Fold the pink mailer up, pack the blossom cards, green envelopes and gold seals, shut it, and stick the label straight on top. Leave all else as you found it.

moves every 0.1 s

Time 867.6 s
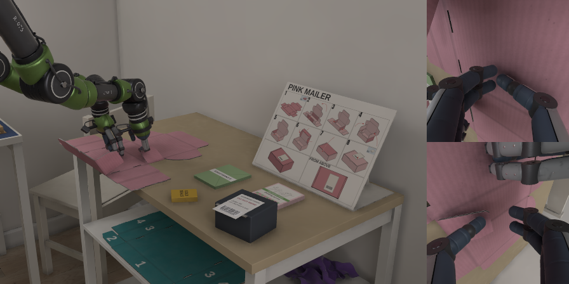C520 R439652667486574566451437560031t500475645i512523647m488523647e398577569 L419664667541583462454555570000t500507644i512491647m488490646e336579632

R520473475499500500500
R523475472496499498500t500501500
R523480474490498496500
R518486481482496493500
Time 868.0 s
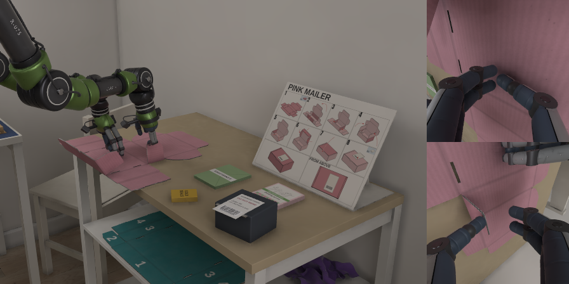C520 R447643657488579560448443564031t500475645i512523647m488523647e398579563 L419664667541583462454555570000t500507644i512491647m488490646e336579632

R514490490475495490500
R508499498471494488500
R505507503472494488500
R502518504480496492500
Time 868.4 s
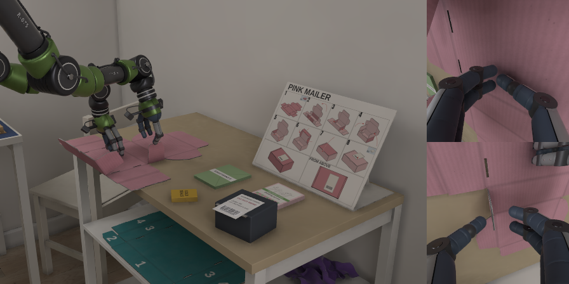C520 R451644655497595531437474573030t500476645i512523647m488523647e401573574 L419664667541583462454555570000t500507644i512491647m488490646e336579632

R500523503490498496500
R499524502
R498520502
R499513502
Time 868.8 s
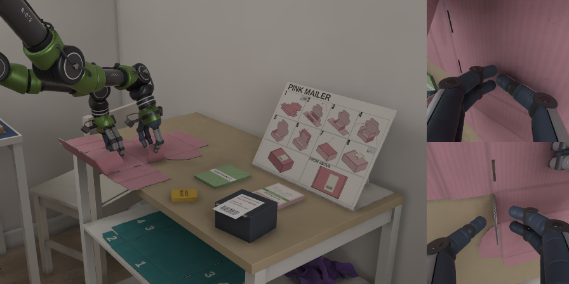C520 R450652656499597526436479574030t500476645i512523647m488523647e403568581 L419664667541583462454555570000t500507644i512491647m488490646e336579632

hold
hold
hold
Rt500504500i500495500m500496500
Rt500505500i500494500m500495500
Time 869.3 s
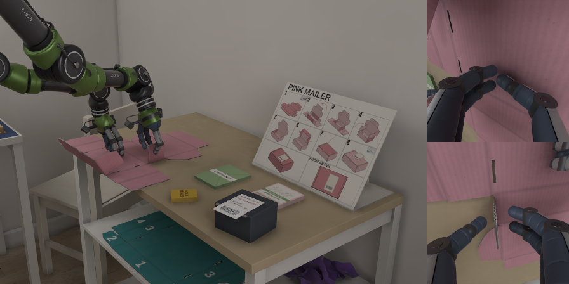C520 R450653656499597526436479574027t500477645i512521647m488522647e403567582 L419664667541583462454555570000t500507644i512491647m488490646e336579632

Rt500505500i500494500m500495500
Rt500505500i500494500m500495500
Rt500505500i500494500m500495500
Rt500505500i500494500m500495500
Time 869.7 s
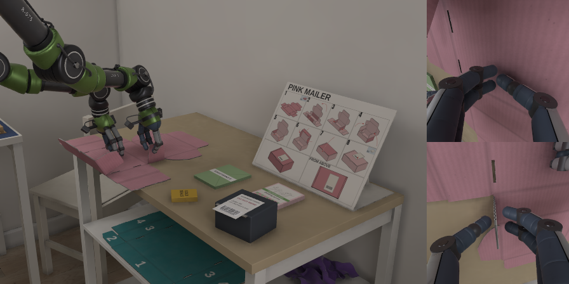C520 R450653656499597526436479574014t500483645i512514647m488516647e403567582 L419664667541583462454555570000t500507644i512491647m488490646e336579632

Rt500505500i500494499m500495500
Rt500505500i500494499m500495500
Rt500505500i500494500m500495500
Rt500505500i500495500m500495500
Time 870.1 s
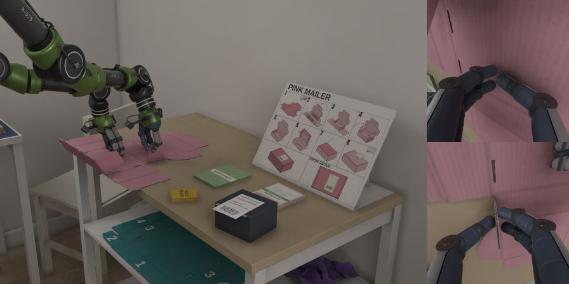C520 R450653656499597526436479574003t500489646i512508647m488510647e403567582 L419664667541583462454555570000t500507644i512491647m488490646e336579632

Rt500505500i500496500m500495500
Rt500500499i500500499m500495500
Rt500507497i500493497m500496498
Rt500514493i500488494m500491495
Rt500520490i500484493m500488493
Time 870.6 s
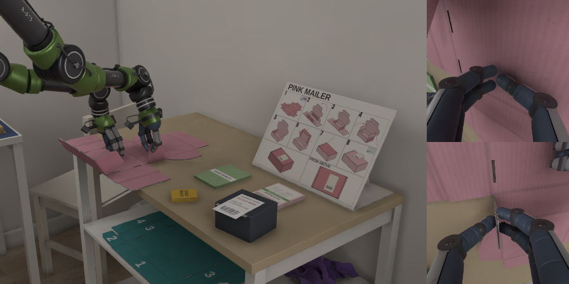C520 R450653656499597526436479574000t500491645i512507647m488506646e403567582 L419664667541583462454555570000t500507644i512491647m488490646e336579632

R498500502501500500500
R496499503503499499500i500484493m500488494
R492499500508499494500t500517491
R488500494513499488500i500484492
